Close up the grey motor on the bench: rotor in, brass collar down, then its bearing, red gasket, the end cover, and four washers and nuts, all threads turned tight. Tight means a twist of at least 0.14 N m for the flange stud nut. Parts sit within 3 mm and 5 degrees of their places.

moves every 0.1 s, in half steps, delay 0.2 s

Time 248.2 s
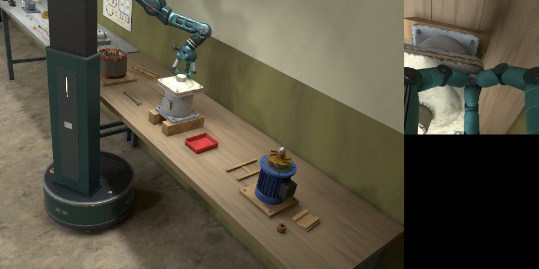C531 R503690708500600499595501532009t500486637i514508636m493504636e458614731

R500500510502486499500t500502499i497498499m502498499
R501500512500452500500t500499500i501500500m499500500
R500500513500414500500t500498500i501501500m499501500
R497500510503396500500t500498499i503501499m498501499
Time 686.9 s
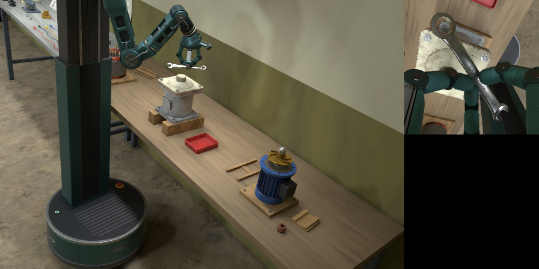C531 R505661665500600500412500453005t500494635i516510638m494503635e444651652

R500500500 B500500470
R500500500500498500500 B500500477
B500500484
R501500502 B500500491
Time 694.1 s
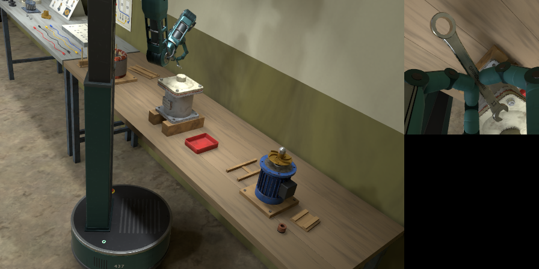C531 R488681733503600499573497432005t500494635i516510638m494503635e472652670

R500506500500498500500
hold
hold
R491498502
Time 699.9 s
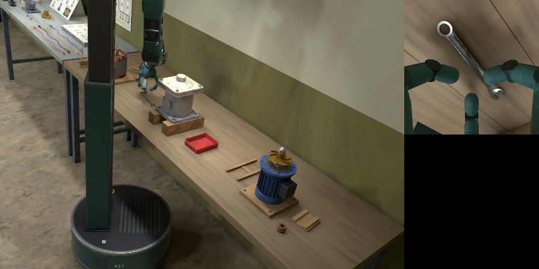C531 R454733745500600500583500444035t500474636i522513636m478513636e464652674

R499518498497498502500
R500534497496494505500
R501546494498490507500
R499542496498492507500
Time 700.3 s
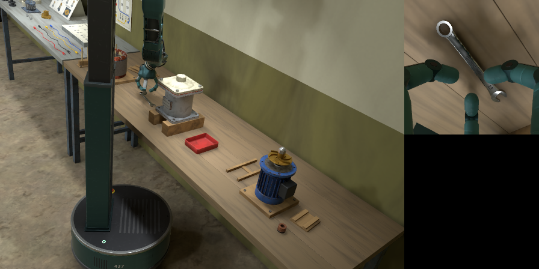C531 R454736745499600499583500445035t500474636i522513636m478513636e465651675

R500534497498496504500
R500526497498498501500
R499518498
R500508500
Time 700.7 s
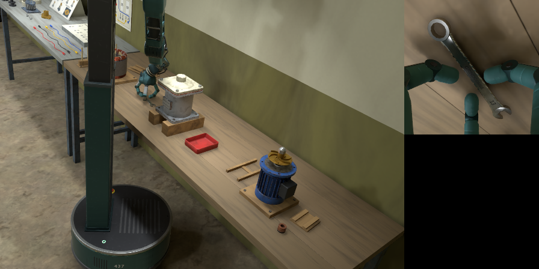C531 R454745744495600497586503449035t500474636i522513636m478513636e466649683

hold
Ri501501502
hold
Ri502501503
R499504498
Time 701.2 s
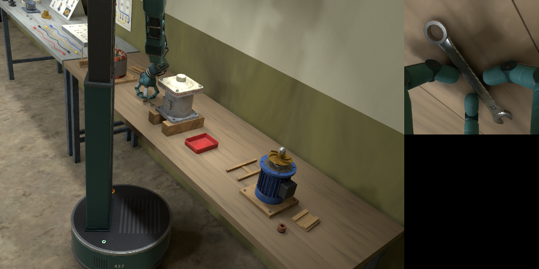C531 R454746744495600497586502449034t500474636i521512635m478513636e466648686

hold
Ri503502504
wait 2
Rt500505500i498499502m504498500
Ri497498502
Rt500505500m504498500
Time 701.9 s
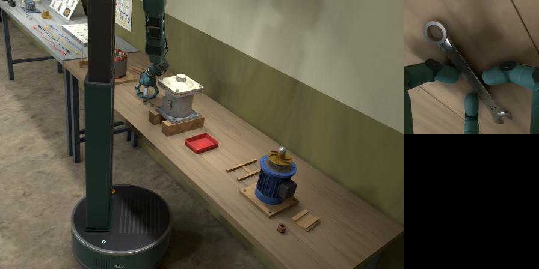C531 R454746744496600497586502449033t500475636i520512635m478513636e466648686

Rt500504500i497498501m504498500
Ri497498501m504498500
Rt500503500m504498500
Rt500503500i497498501m504498500
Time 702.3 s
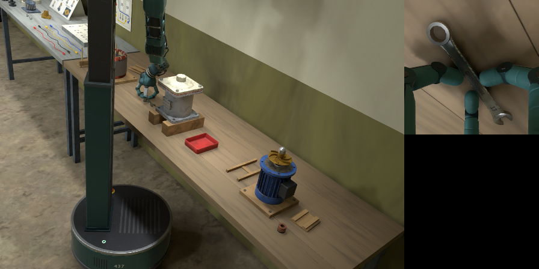C531 R454746745496600497586502449022t500481636i517510635m483510636e466648686

Rt500504500i502501501m504498500
Rt500504500m504498500
Rt500504500i502501501m504497500
Rt500504500m504498500
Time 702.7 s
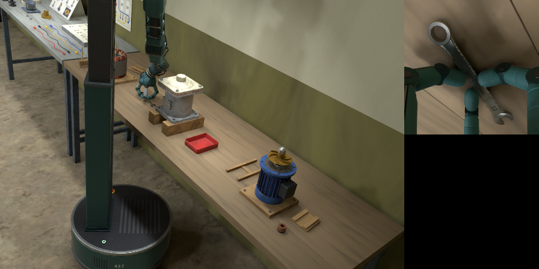C531 R454746745495600497586503449017t500484636i516509635m486508636e466648686

Rt500504500m504498500
Rt500504500m504497500
Rt500504500i501501501m504497500
Rt500504500m505497500
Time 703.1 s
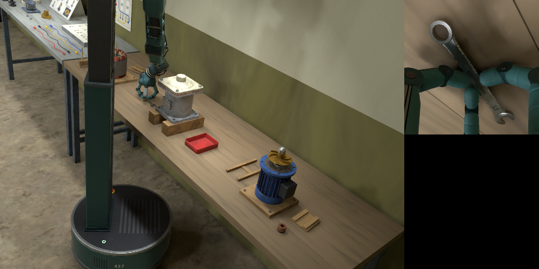C531 R453746745495600497586503449013t500488636i517510635m489506637e466648686

Rt500504500
Rt500505500i501501501m505497500
Rt500503497i496498498m505497496
Rt500502497
Rt500503497i495497498m506497496
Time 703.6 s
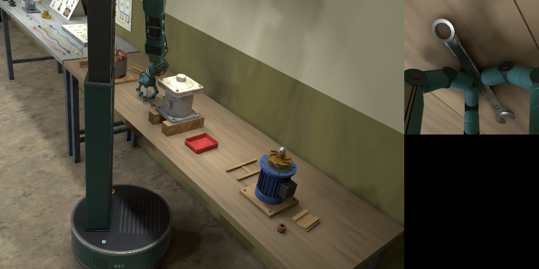C531 R453746744495600497586503449009t500492637i519511636m493504637e466648686

hold
hold
R500500497
R500494497
R502486499
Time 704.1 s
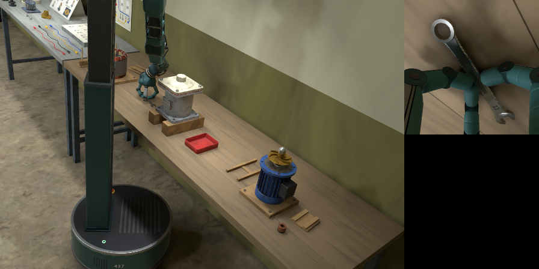C531 R454746744495600497586503449009t500492636i518511635m493504636e466648686

R502476499502500499500
R500466500504500495500t500503498i495497498m505497496
R498460497504500492500t500504498i494497497
R499464498t500503499i495497498
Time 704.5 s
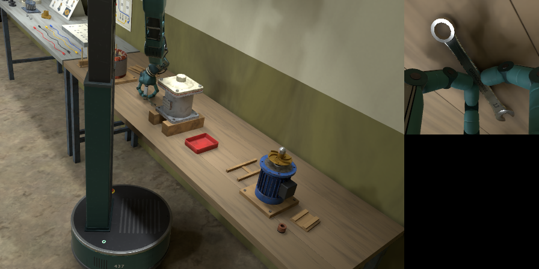C531 R454743744496600497586502449008t500492636i518511636m494504637e466649682

R499474498502500496500
R501486502t500503498
hold
hold
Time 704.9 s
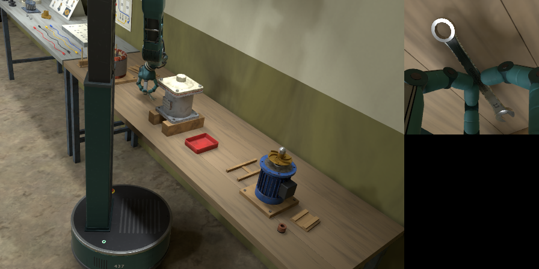C531 R454736744500600500586500449008t500493636i518511636m494504637e465652675

hold
R502490499
R504476499500498500500
R512454499500496500500
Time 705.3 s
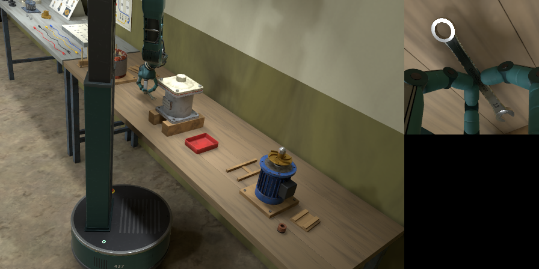C531 R454735744500600500586500449008t500493636i518511637m494504637e465652675

R519434498497494500500
R529420495497490500500
R540414492496488498500
R547414492
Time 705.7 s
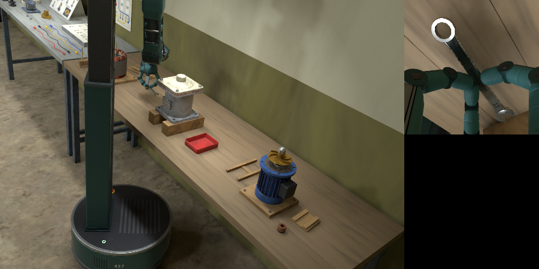C531 R456726744500600499588499452008t500493636i518511637m494504637e465652672

R552416493499496498500
R555420493499504498500
R558420493500512500500
R561422488502518499500
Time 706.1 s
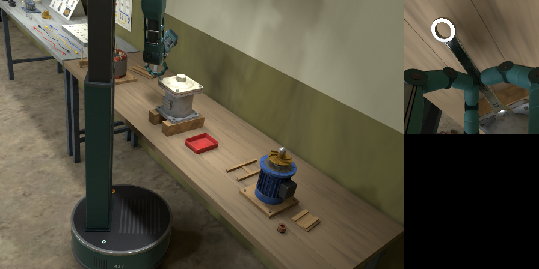C531 R466707742501600498590498457008t500493636i518511637m494504637e467652671

R561428481502524499500
R556442472502526499500
R550456464502524496500
R537472469499516496500
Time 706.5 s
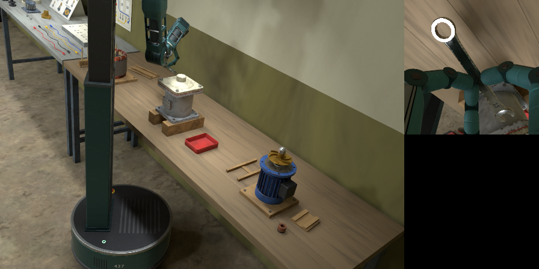C531 R479691739501600500584499446008t500493636i518511637m494504637e470652671

R521484481499508496500
R508494491
R503500498499502498500
R500500500
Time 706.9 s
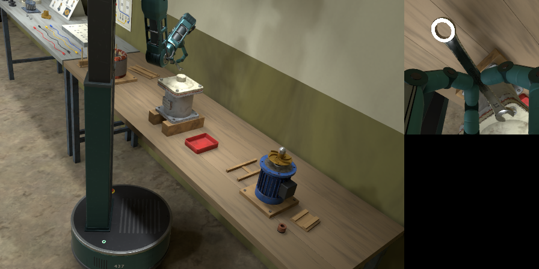C531 R487684733503600500576498435008t500493636i518511637m494504637e471653668

hold
R500502500
R502510499
R502518499
